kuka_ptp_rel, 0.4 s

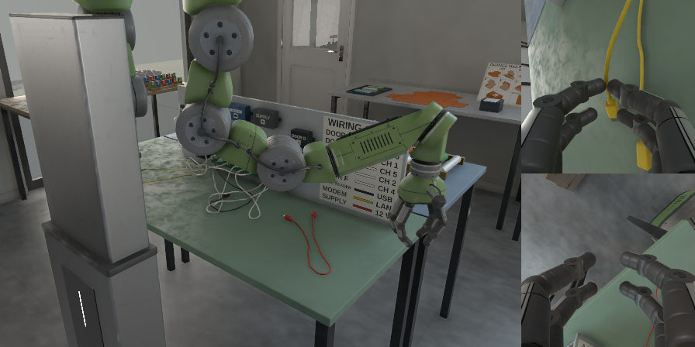R joints 48 -14 64 61 57 -144 -127, 353 -503 186, 0 0 -100, -72 70 0, 24, tips 19 -20 147, 18 20 147, -18 20 147, -18 -20 147. L joints 72 -23 51 47 64 -53 -33, 355 601 44, 69 36 -63, -31 -63 -71, 0, tips 18 6 145, 18 -10 146, -18 -19 147, -18 18 146. Torso joints 819. Base. Camera -490 -784 665, 70 61 -37, 65 -76 0

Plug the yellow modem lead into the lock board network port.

R: GRIP(24.1)
L: PTP_REL {A1 4.69, A2 11.34, A3 -3.06, A4 -10.27, A5 9.84, A6 -17.00, A7 4.06}
L: GRIP(0.0)
